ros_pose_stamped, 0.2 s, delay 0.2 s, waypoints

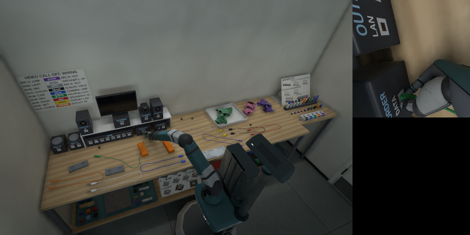R 358 -718 45, 53 -85 -7, -20 -4 -98, 1, tips 15 37 124, 16 61 126, 7 45 63. Base. Camera 534 499 1282, -28 -70 -66, -94 34 3
pose: {position: {x: 0.3577, y: -0.7185, z: 0.0445}, orientation: {x: -0.269, y: 0.681, z: -0.670, w: 0.121}}
gripper: {position: 0.0009}
thumb: {thumb_x: 0.0154, thumb_y: 0.0372, thumb_z: 0.1244}
index: {index_x: 0.0155, index_y: 0.0611, index_z: 0.1259}
middle: {middle_x: 0.0069, middle_y: 0.0450, middle_z: 0.0629}
base: {forward: 0.0000, left: 0.0000, turn_left: 0.000}

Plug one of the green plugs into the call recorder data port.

pose: {position: {x: 0.3566, y: -0.7171, z: 0.0444}, orientation: {x: -0.270, y: 0.682, z: -0.669, w: 0.122}}
gripper: {position: 0.0133}
thumb: {thumb_x: 0.0155, thumb_y: 0.0269, thumb_z: 0.1236}
index: {index_x: 0.0152, index_y: 0.0680, index_z: 0.1250}
middle: {middle_x: 0.0069, middle_y: 0.0419, middle_z: 0.0679}
base: {forward: -0.0001, left: 0.0000, turn_left: 0.000}
